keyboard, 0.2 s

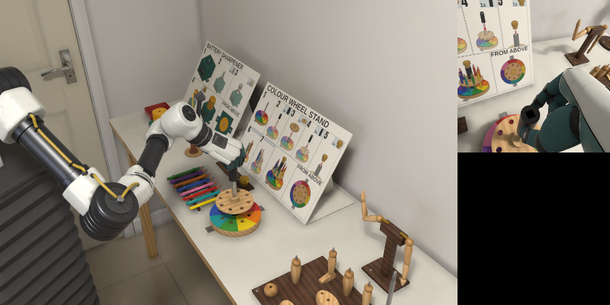R -27 737 1064, 9 92 37, 96 2 -28, 10, tips 15 29 124, 15 64 125, 7 45 63, -10 43 56, -22 42 51. Base. Camera 1746, -3 55 83, 100 5 0

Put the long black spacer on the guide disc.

> f20 i1 e1 x10
